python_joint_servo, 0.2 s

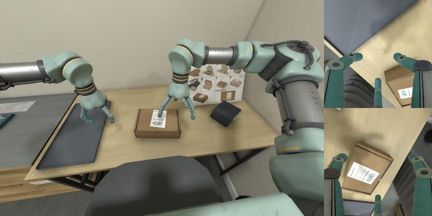R joints 106 33 -97 108 -106 106 53, 442 -122 162, -8 2 -100, -97 21 8, 142, tips 0 -84 145, 73 42 145, -72 42 146. L joints 112 44 -110 111 -106 97 28, 461 215 140, 0 0 -100, 99 -11 0, 81, tips 0 49 147, 42 -24 147, -42 -24 146. Torso joints 294. Base. Camera 106 -10 531, 69 -9 -72, -13 -99 0
right.servo_j([1.847, 0.568, -1.688, 1.885, -1.849, 1.854, 0.921])
right.gripper.move(0.142)
right.move_thumb(0.000, -0.084, 0.145)
right.move_index(0.073, 0.042, 0.145)
right.move_middle(-0.072, 0.042, 0.146)
left.servo_j([1.959, 0.761, -1.918, 1.936, -1.849, 1.685, 0.488])
left.gripper.move(0.081)
left.move_thumb(0.000, 0.049, 0.147)
left.move_index(0.042, -0.024, 0.147)
left.move_middle(-0.042, -0.024, 0.146)
torso.move(0.294)
base.move(0.000, 0.000, 0.000)

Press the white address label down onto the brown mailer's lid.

right.servo_j([1.929, 0.709, -1.713, 1.973, -1.858, 1.894, 0.813])
right.move_index(0.073, 0.041, 0.146)
right.move_middle(-0.073, 0.042, 0.146)
left.gripper.move(0.082)
